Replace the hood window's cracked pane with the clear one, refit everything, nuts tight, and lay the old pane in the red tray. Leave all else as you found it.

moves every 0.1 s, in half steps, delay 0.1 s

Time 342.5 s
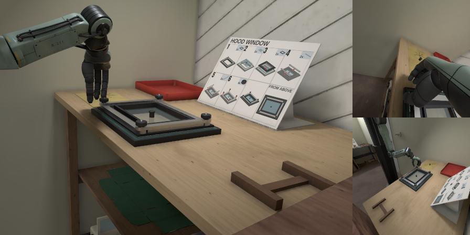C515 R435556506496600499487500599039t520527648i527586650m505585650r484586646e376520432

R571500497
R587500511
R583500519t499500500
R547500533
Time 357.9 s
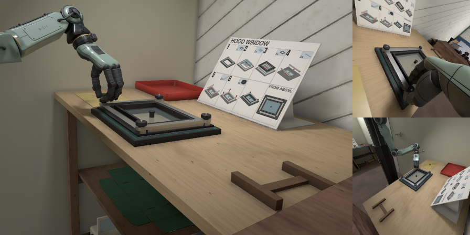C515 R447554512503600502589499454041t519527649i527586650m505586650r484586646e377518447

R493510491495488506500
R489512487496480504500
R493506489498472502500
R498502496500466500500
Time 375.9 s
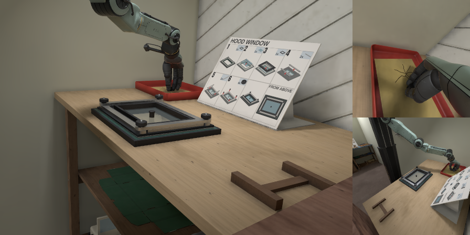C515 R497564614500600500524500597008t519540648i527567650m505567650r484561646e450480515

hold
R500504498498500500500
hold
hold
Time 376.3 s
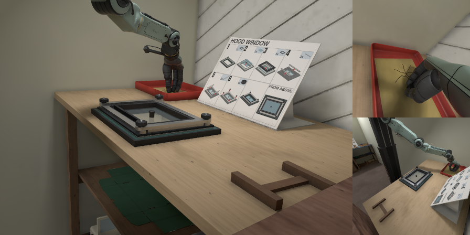C515 R498565614500600500524500597008t519540648i527567650m505566650r484561646e450479516

R500500500500500500500
hold
hold
hold
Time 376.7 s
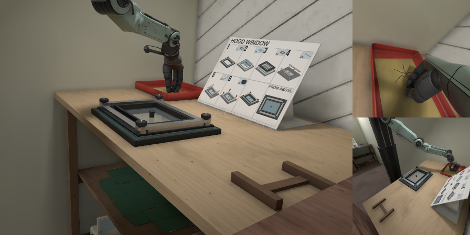C515 R498565614500600501524500597008t519540648i527567650m505566650r484561646e450480516

hold
Rt501509498i500494498m500497498
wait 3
Rt501506499i500496499m501498499
Rt500501500i500499500m500499500
Rt500499500i500501500m500501500r500501500
hold
Rt500499500i500501500m500501500r500502500
Rt500499500i500501500m500501500r500502500
Rt500495500i500505500m500505500r500505500
Rt500491499i500512499m500512499r500510500
Rt500487500i499516499m500513500r500510499
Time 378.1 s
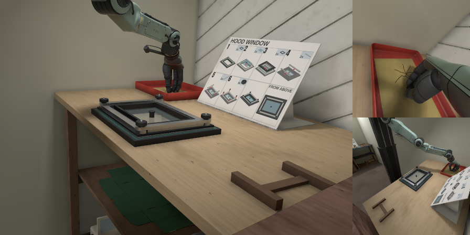C515 R498565614500600500524500597013t519537649i527569650m505569650r484564646e450479516

Rt501485500i500513500m500512500r500513499
Rt500492500m501507500r500512500
Rt500495500r500512501
R500496500t500501500m500502500
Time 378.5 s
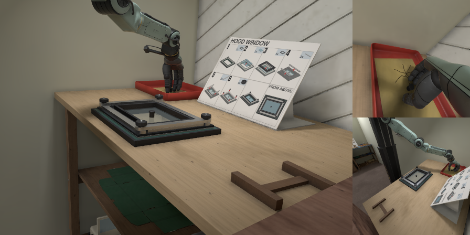C515 R498565614500600500524500597043t520522648i527585650m505584649r484579645e450479516

R500484500t500503500r500504500
R498466500t500504500
R498444498t500504500
R498430498
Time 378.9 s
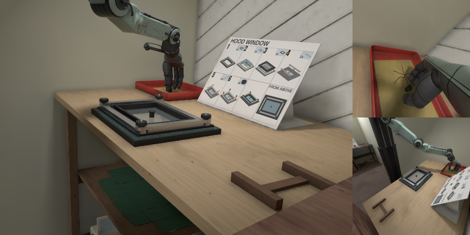C515 R498561614500600500524500597043t520524648i527586650m505586649r484586646e449482514

R495426489
R490428483
R487438473498500502500
R480448462
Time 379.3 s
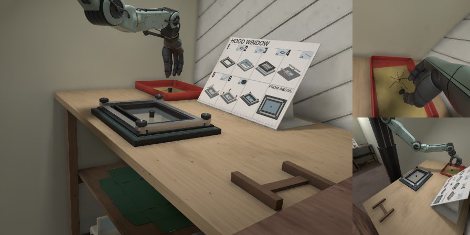C515 R496543611500600501524499597040t520527648i527586650m505586649r484587645e445490508

R473458451
R468464440
R465466434
R470474443
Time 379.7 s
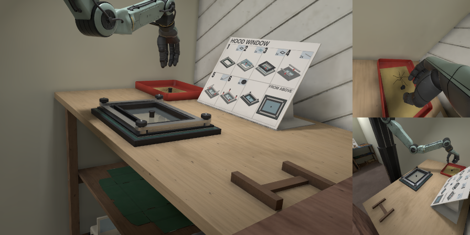C515 R489534600500600501524499597040t520527648i527586650m505586649r484587645e439500498

R480484460
R490494479
R497498494
hold
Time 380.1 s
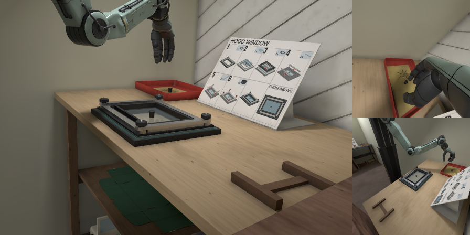C515 R485530592500600501524499597040t520527648i527586650m505586649r484587645e437503495

hold
hold
hold
hold
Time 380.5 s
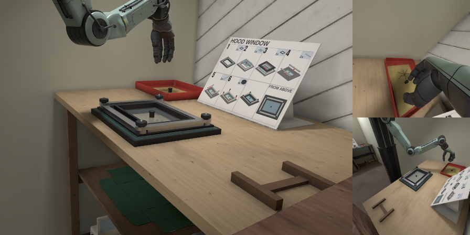C515 R485530592500600500524500597040t520527648i527586650m505586649r484587645e438503495

hold
hold
hold
hold
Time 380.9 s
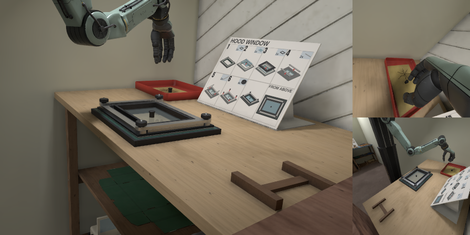C515 R485530592500600500524500597040t520527648i527586650m505586649r484587645e438503495

hold
hold
hold
hold
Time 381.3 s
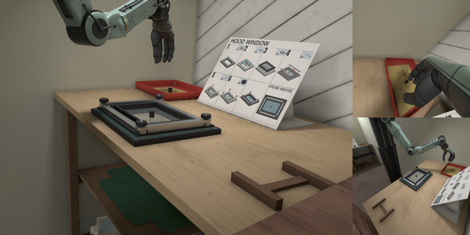C515 R485530592500600500524500597040t520527648i527586650m505586649r484587645e438503495

done
